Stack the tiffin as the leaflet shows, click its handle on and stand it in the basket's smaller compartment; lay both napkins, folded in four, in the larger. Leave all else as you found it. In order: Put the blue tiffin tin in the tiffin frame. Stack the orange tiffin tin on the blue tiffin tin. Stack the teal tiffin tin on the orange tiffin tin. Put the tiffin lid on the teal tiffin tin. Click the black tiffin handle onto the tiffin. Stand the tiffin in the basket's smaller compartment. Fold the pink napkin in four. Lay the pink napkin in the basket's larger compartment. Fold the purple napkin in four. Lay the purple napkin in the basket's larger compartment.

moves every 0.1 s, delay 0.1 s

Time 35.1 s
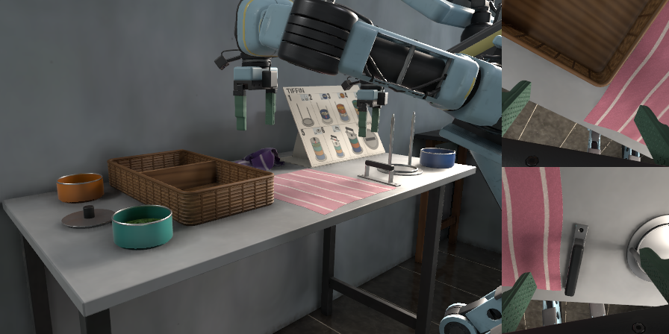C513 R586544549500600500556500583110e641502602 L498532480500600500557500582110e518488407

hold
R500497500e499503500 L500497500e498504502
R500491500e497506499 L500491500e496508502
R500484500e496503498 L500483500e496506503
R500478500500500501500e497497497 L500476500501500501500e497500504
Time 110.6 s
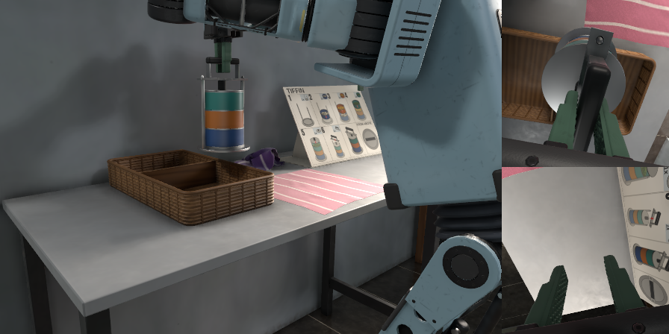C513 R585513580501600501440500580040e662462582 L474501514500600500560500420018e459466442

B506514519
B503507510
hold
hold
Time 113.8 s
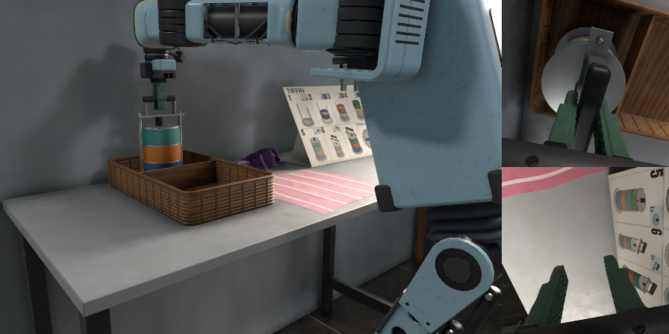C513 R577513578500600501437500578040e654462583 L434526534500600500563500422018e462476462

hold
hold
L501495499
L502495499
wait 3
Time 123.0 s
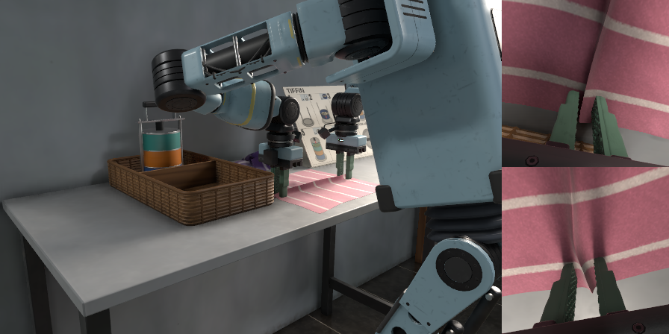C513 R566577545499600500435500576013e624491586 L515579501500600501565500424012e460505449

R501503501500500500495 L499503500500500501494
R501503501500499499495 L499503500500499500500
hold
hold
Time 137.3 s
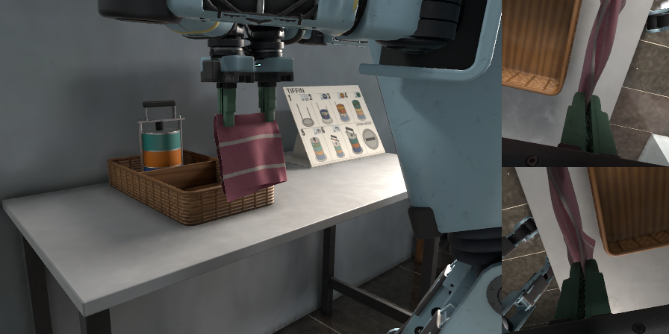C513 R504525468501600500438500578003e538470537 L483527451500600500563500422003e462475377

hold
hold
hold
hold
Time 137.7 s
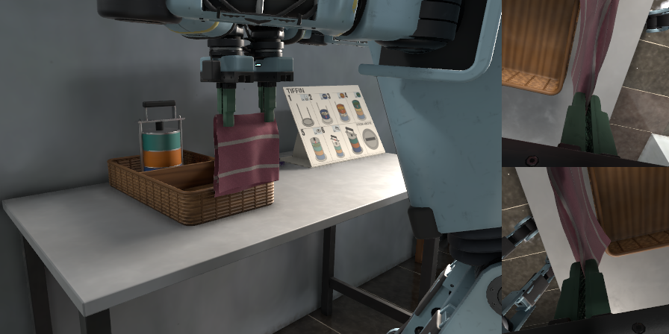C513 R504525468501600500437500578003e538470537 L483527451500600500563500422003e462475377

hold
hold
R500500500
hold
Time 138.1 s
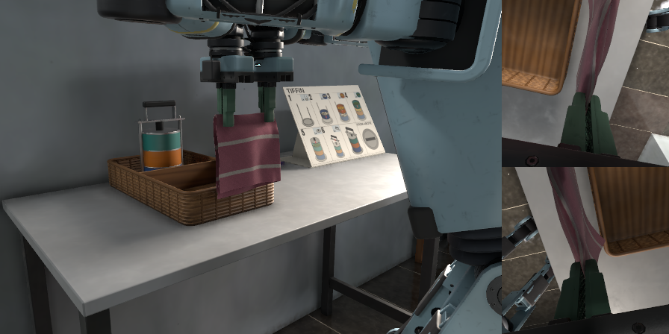C513 R504525468501600500437500578003e538470537 L483527451500600500563500422003e462475377

L500500500
hold
hold
hold
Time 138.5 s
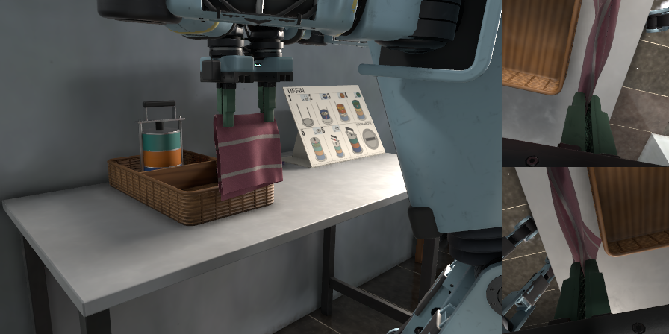C513 R504525468501600500438500578003e538470536 L483527451500600500563500422003e462475377

hold
hold
hold
hold
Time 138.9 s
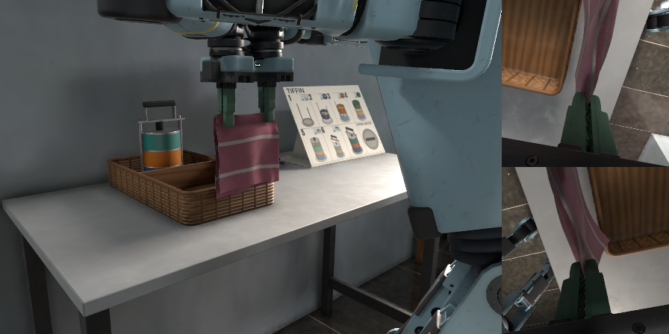C513 R504525468501600500437500578003e538470536 L483527451500600500563500422003e462475377

hold
hold
hold
hold
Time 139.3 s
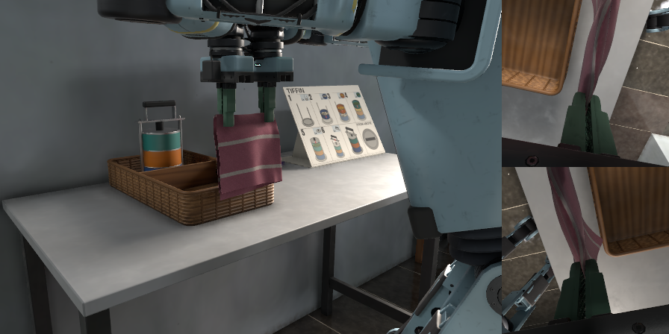C513 R504525468501600500437500578003e538470536 L483527451500600500563500422003e462475377

hold
hold
hold
hold
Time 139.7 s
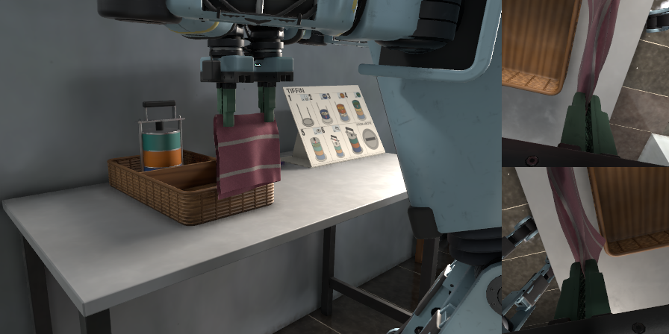C513 R504525468501600500437500578003e538470536 L483527451500600500563500422003e462475377

hold
R498508499 L498508499
R496517498 L496517498
R494529500500499500500 L494529500
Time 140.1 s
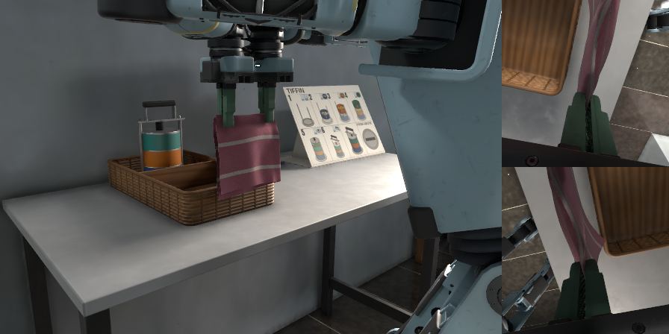C513 R504526468501600500438500578003e538471536 L483528451500600500563500422003e462476377

R492537505500499501500 L491537504
R487539514 L486539513500500499500
R482534522 L481534522
R477529529e505513509 L477529528e499512524
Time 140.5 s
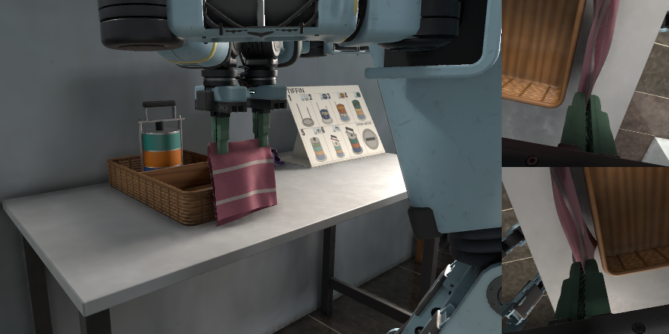C513 R500541470500600500437500578003e537480537 L479543453500600500563500422003e461484378

R474526533 L474525531e500509528
R472522534 L471521534e501509531
R471520536 L470519535e503510534
R471519536 L470518535e504510535
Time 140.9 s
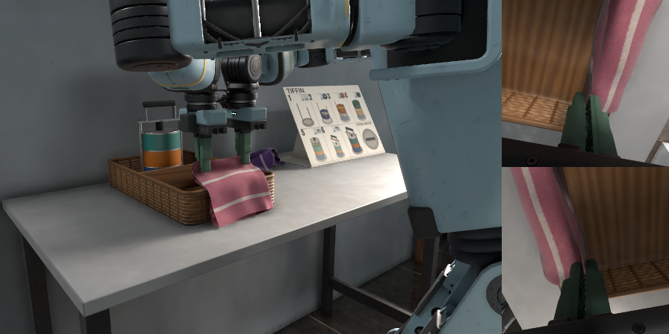C513 R489552483500600500437500578003e540485540 L468554466501600500563499422003e462489390

R470518537 L470517536e506509537
R471519536 L470519536e509511539
R471518535500500500500 L471519535e513511541
R474520532 L473520532e516512540
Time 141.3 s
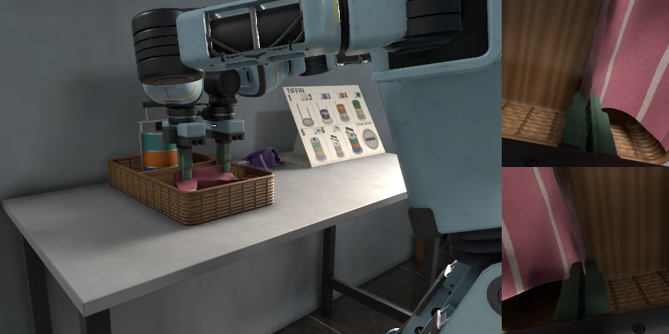C513 R477560498500600500437500578003e540490540 L456563481501600499563499422003e465493406

R477523529501500500522 L476522529501500501522e518513541
R480522524 L480521525e520513539
R483517520 L483517520e522510537
R488509514 L489509514e518505527
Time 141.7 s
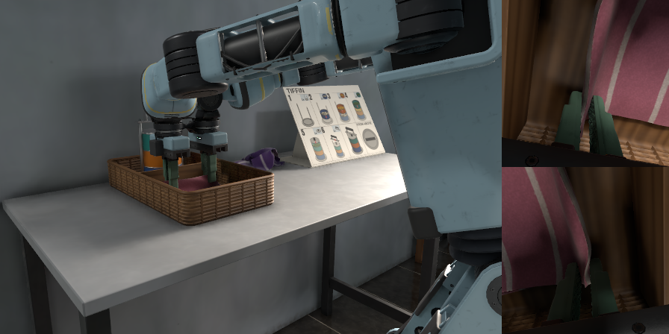C513 R467570511501600500437500578018e537496534 L446572494500600499563499422017e473499424

R494501507 L494502508e510501515
R497490503 L497490504e500495504
R498479501 L498478502
R501467499 L500466499
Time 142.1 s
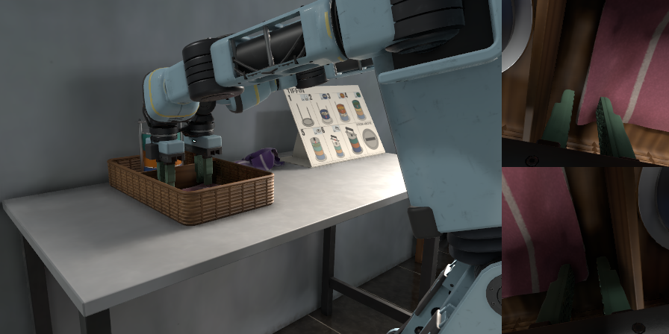C513 R464571515500600500437500578025e536497531 L443573497500600500563500422025e478500431

R504458497 L503457495
R507452494 L506452489500499499500
R511452491500499500511e506472514 L509451483500498499515e482473471
R511464489500497500500e504478510 L513458473500494500500e481475462
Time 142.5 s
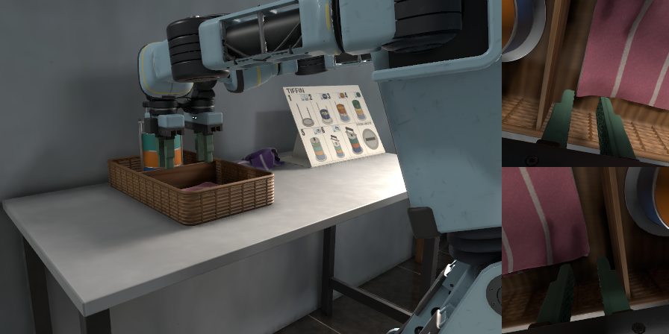C513 R465554513500600500437499578025e538488537 L444556496500600500563500422025e471491424

R508478489499495499500e502487504 L518466463500488500500
R505492489499493499500 L522476454500482499500
R502499489500492500500 L524481448500479499500
R502504489500491500500 L526484445499478499500
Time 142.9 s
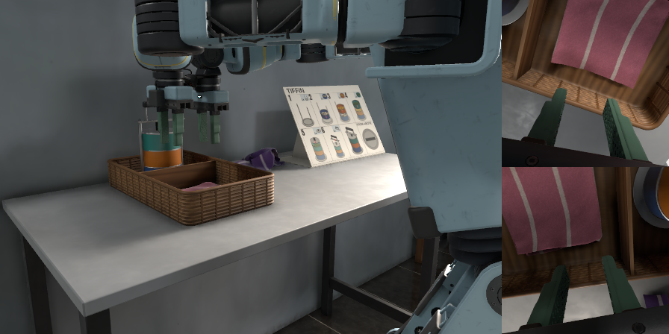C513 R469543509500600500432500573036e539481539 L450541481499600501575501434040e463483404

R503505489500491499500 L527484444499477499500e497491444
R502505489500491500500 L527484444500476499500e501490444
R502505489500491500500 L527485444500476499500
R502505489500491500500 L526485445499477499500
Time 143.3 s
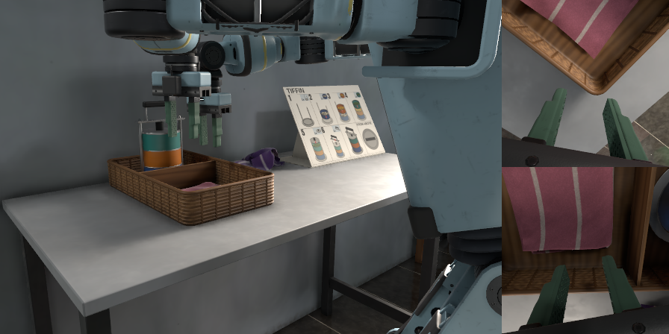C513 R470545503500600500422499562036e538483538 L462533454499600501594501466040e462478374

R502504490500491500500 L525484447499478499500
R502503492500492500500 L522487456499482499500
R502502494500495500500 L516492468500487499500
L508496483500492499500
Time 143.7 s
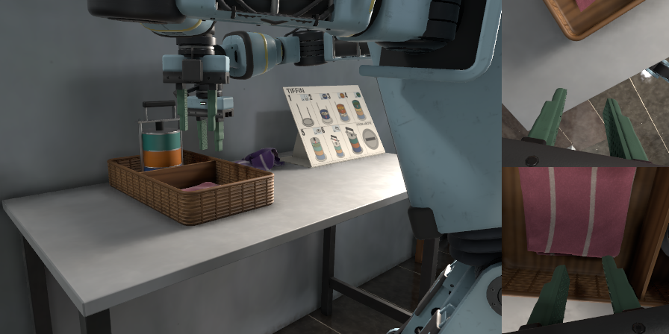C513 R470546500500600500415499553036e538484537 L471527435499600500600501492040e465477358

R500501499500499499500 L503499494
hold
hold
hold
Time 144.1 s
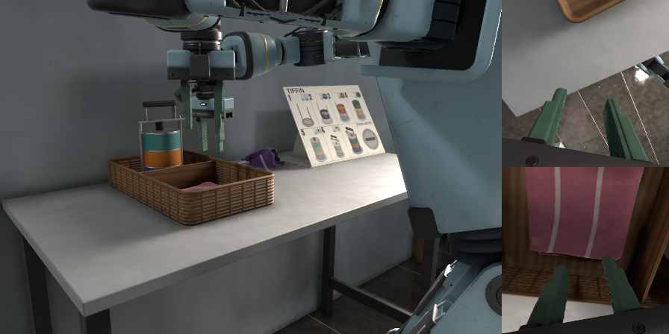C513 R471547499500600500414500551036e537484536 L473526431500600501600500499040e467477354

B502499494
B505495480
L499500501 B510491463
B514487448
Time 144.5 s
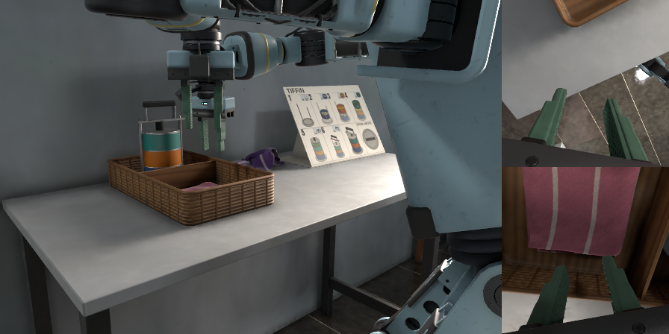C513 R472546502500600501415500553036e539484538 L473526434500600501600500497040e465477358

B517485439
B518484435
R500500500 B517484435
B515485441
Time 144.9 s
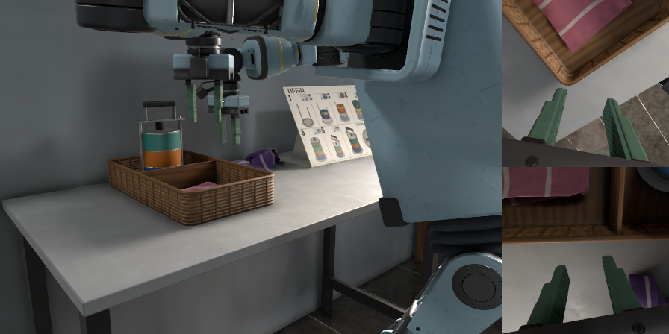C513 R483547530500600500425500567036e555484554 L472526463500600500598500480040e451477388

B512488453
L501500499500500500500 B508493469
R500499498500500500500 B504497486
L499500497
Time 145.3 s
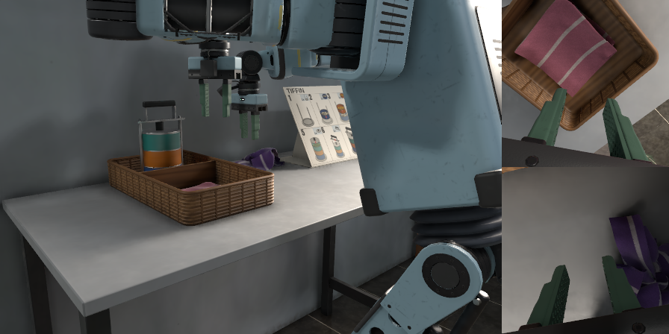C513 R496547552500600500436500577036e571484564 L476526487500600500594500466040e444477416

hold
hold
hold
hold
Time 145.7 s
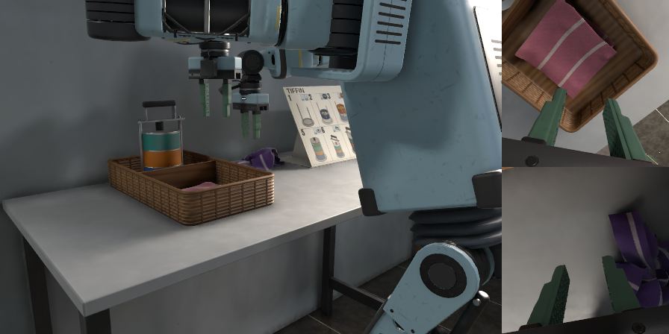C513 R496547551500600500436500577036e572484564 L476526486500600500594500465040e444477416

hold
hold
R496504502501500501500
R491510506503500502500
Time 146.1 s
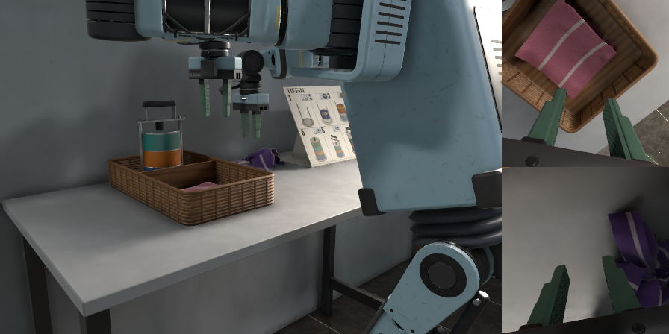C513 R496547552500600500436500577036e572484564 L476526487500600500594500465040e444477417

R484518509505500504500
R478524513507500506500
R474529515508500507500
R473530516509500508500
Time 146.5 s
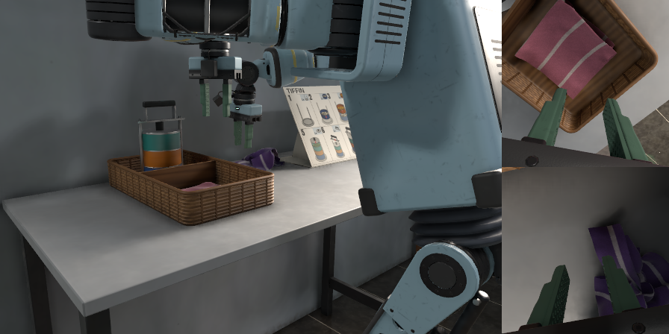C513 R489555557494599508437490577036e568488561 L476526487500600500594500465040e444477417

R476530514508500507500
R482528510506500505500
R489526506503500503500
R495523503502500502500
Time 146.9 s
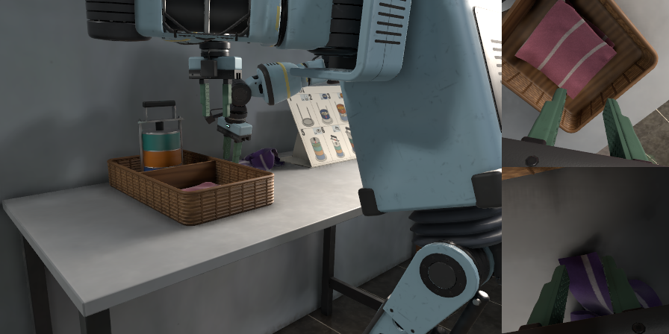C513 R480568562486597518438477575036e563495554 L476526487500600500594500465040e444477417

R499518501
R500511500
R500505500
hold
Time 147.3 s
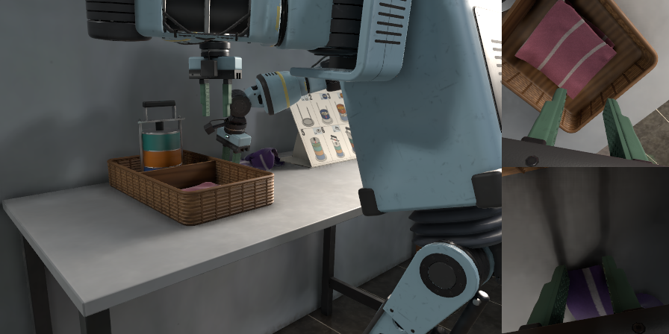C513 R479574562485597519439476575036e562500551 L476526487500600500594500465040e444477417

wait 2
R500501500
hold
R499502500
R499502501
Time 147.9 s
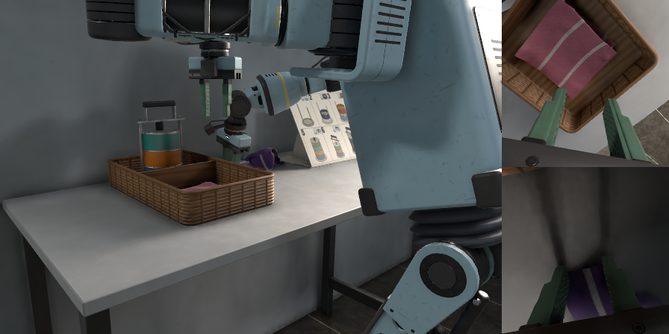C513 R479575562485597519439476575036e562501551 L476526487500600500594500465040e444477417

R500502500
R500502500
R504502497
R511503491
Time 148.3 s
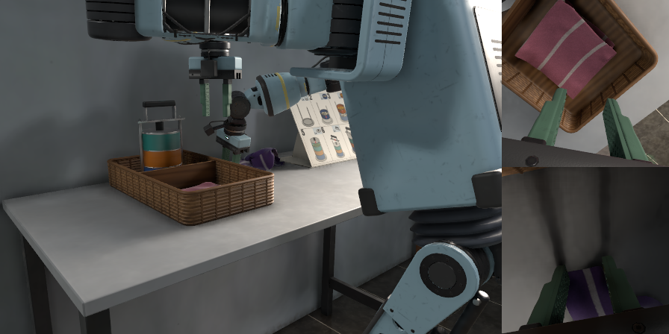C513 R479575563485597519439476575036e561501550 L476526487500600500594500465040e444477417

R517504487
R519505486
R519506486
R519507485
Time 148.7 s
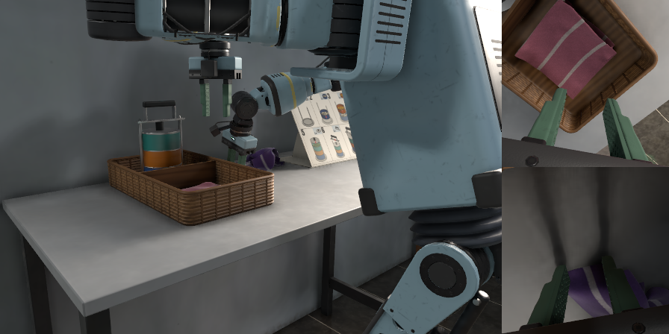C513 R484575558485597519439475575035e566500556 L476526487500600500594500465040e444477417

R519507485
R520508485
R516508488
R509508494
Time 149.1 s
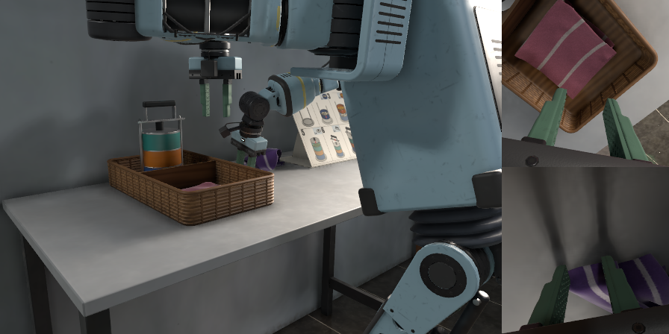C513 R491575551484597519439475575035e571500561 L476526486500600500594500465040e444477417

R504508498
hold
hold
R502499500
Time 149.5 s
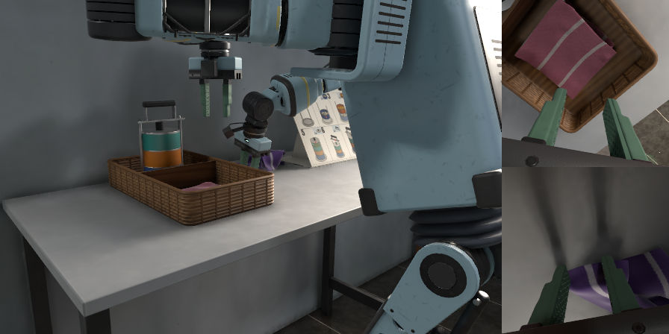C513 R493575550485597519439476575035e572500562 L476526486500600500594500465040e444477417

R504498499499502500500
R504494501498511500500
R505490503496520500500
R504488505494526499500
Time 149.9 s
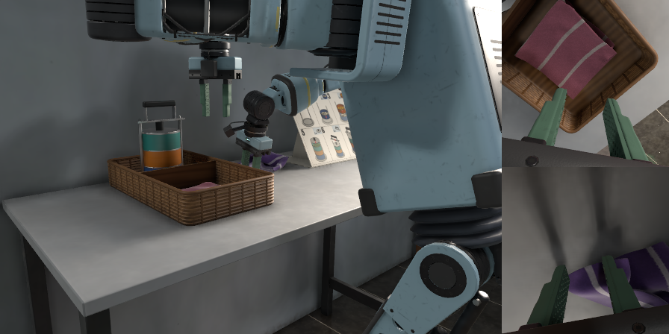C513 R495574550487597518444477580036e573500562 L476526487500600500594500465040e444477417

R504489506493530499500
R504490505493532499500e499498500
R504491506493532499500e499497500
R503490505492532499500e500498500
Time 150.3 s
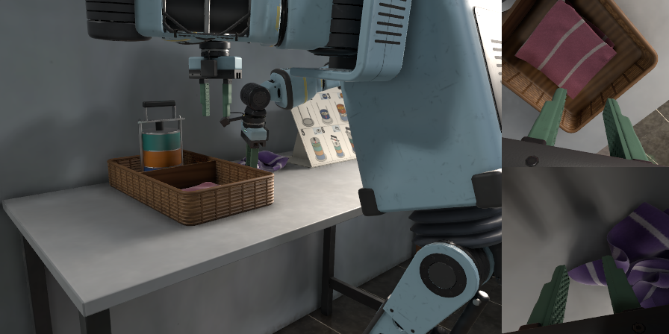C513 R497569552494599512482487598036e573499563 L476526487500600500594500465040e444477417

R503491505492531499500e501500501
R503492505494526499500
R502494503496520499500
R501496502498511499500
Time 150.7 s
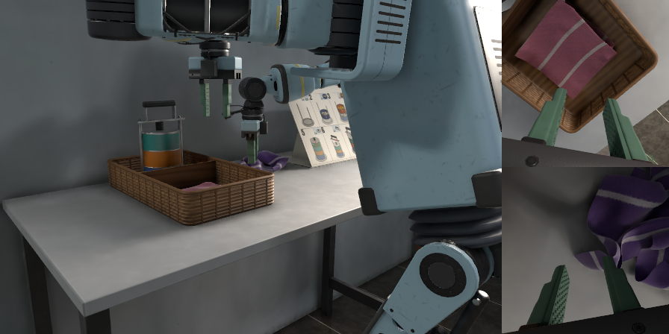C513 R498565554499600502526498597036e574499563 L476526487500600500594500465040e444477417

hold
hold
hold
hold
hold
